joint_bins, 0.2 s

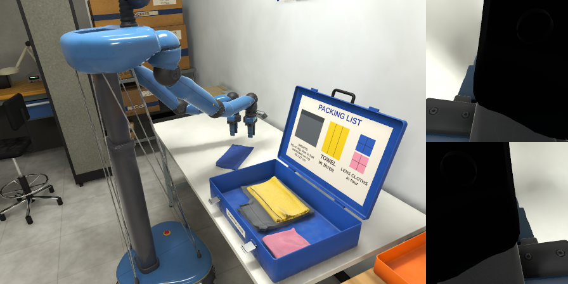R joints -14 43 47 -1 -91 -108, 647 -76 96, -3 -2 -100, 85 53 -3, 33. L joints -20 32 66 2 -99 -38, 587 22 96, -3 -2 -100, -85 -53 3, 36. Torso joints 737. Base. Camera -425 -1337 850, 48 76 -43, 83 -56 -7

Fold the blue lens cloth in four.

129 129 125 128 130 127 89 127 129 125 128 129 129 98 128 128 128 128
